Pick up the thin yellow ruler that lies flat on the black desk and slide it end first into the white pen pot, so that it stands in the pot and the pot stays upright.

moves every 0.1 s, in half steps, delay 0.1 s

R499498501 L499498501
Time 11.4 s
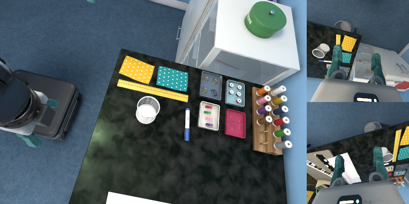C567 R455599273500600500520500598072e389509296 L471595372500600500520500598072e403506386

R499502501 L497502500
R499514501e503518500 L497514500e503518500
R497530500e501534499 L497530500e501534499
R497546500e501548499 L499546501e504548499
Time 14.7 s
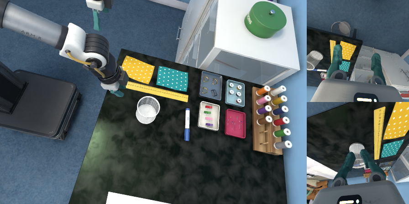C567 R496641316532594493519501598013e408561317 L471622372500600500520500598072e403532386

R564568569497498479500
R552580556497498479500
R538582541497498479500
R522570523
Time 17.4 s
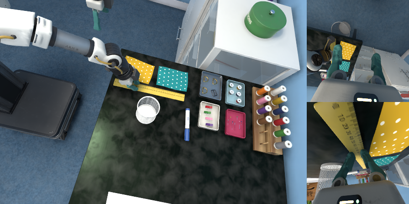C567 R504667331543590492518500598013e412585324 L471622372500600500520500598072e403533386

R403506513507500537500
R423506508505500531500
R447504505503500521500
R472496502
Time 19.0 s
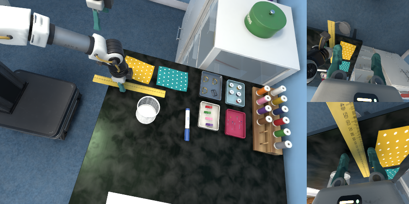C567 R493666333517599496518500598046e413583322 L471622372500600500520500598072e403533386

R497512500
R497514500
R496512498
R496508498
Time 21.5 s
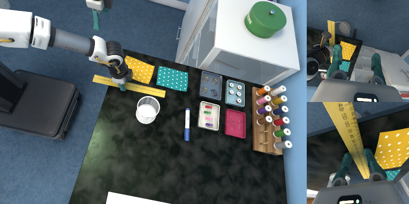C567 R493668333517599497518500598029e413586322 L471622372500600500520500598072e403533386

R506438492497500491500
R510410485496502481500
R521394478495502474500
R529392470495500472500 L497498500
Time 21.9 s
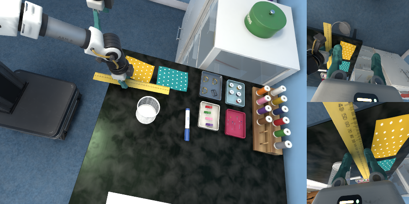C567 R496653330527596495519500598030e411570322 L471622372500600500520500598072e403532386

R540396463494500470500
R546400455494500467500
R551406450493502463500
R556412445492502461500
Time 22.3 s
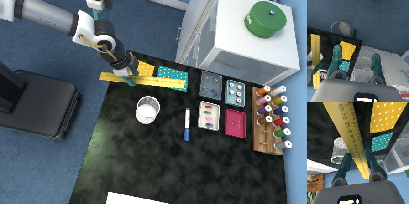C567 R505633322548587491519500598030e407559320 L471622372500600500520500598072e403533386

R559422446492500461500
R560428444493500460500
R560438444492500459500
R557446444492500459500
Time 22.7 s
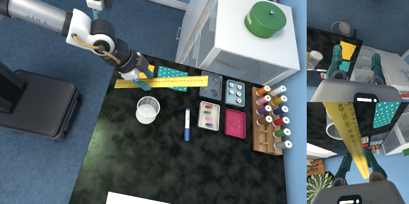C567 R517619311569571487519500598029e407558318 L471622372500600500520500598072e403533386

R553456448492500459500
R551462450492502459500
R546472455493502460500
R538482465492500461500
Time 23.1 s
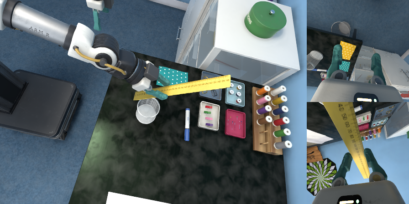C567 R528612301585550483520500598029e409562317 L471622372500600500520500598072e403533386

R523492478494500467500
R512496489495500474500
R502498496496500484500
R499498499
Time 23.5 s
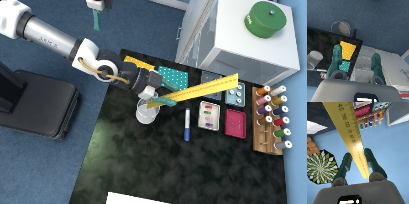C567 R532611298592534481520500598029e410568321 L471622372500600500520500598072e403532386

hold
hold
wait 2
R497500503
hold
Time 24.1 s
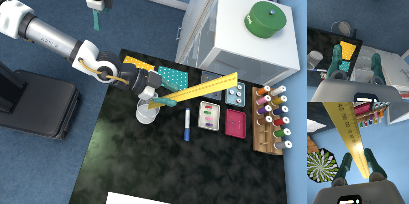C567 R532611298592533481520501598029e410569322 L471622372500600500520500598072e403533386

hold
hold
R497510500500502497500
R497524500500504497500
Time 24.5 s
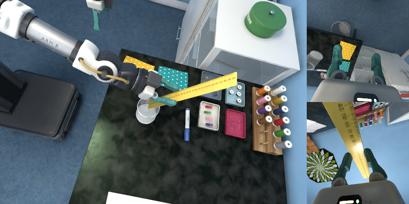C567 R532612298593533481520500598029e410570322 L471622372500600500520500598072e403533386

R492544500
R484560501499502499500
R479570503
R477570505
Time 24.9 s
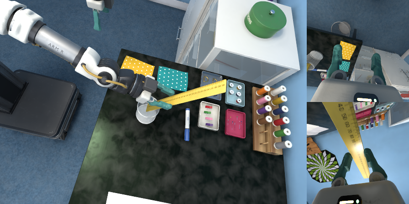C567 R530623298593532479522500598029e411577327 L471622372500600500520500598072e403533386

R479568503
R480562502
R483550502
R486536502
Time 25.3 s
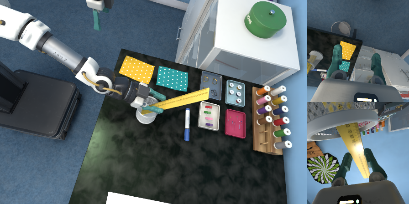C567 R526635299593532479522501598029e410584330 L471622372500600500520500598072e403533386

R490522501
R493510501
hold
R497500500
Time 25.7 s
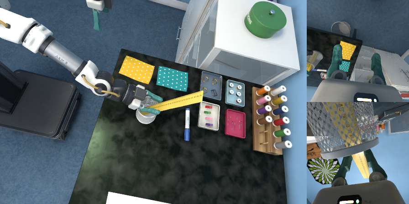C567 R525639299593532479522501598029e410586331 L471622372500600500520500598072e403533386

hold
hold
hold
R496498498500500500514
hold
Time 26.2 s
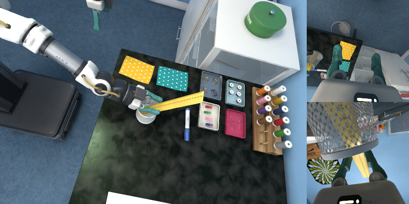C567 R525639299592532479522500598029e410587331 L471622372500600500520500598072e403533386

hold
hold
hold
R499496499
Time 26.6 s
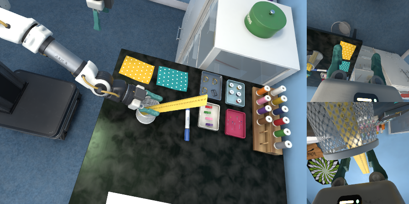C567 R525639299592532479522501598044e410586331 L471622372500600500520500598072e403533386

R490492501500500500529
R474486505
R453474511
R434460515
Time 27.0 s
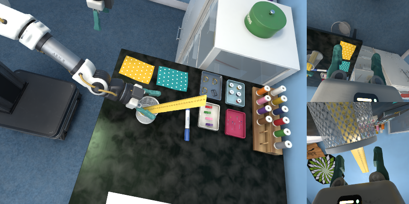C567 R521637300592532479522501598072e408581335 L471622372500600500520500598072e403533386

R427446516
R432438514
R446444509e462440527
R464460506
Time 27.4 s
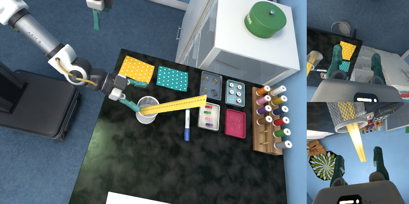C567 R508626303593532479522500598072e401566342 L471622372500600500520500598072e403533386

R480476502
hold
hold
hold
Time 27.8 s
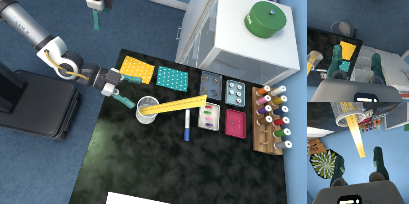C567 R506623304592532479522501598072e399563343 L471622372500600500520500598072e403533386

hold
hold
R499496499
hold
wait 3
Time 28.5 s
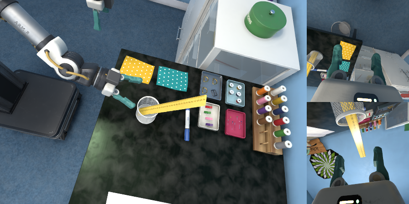C567 R506623304592532479522501598072e399563343 L471622372500600500520500598072e403533386

hold
hold
hold
hold
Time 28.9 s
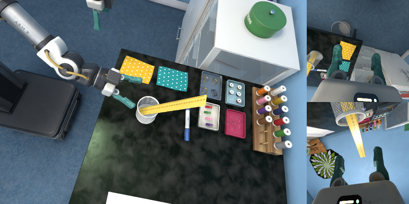C567 R506623304592532479522501598072e399563343 L471622372500600500520500598072e403533386

hold
hold
hold
hold
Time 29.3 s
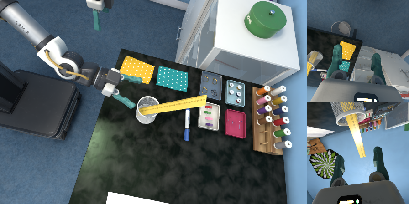C567 R506623304592532479522501598072e399563343 L471622372500600500520500598072e403533386

done
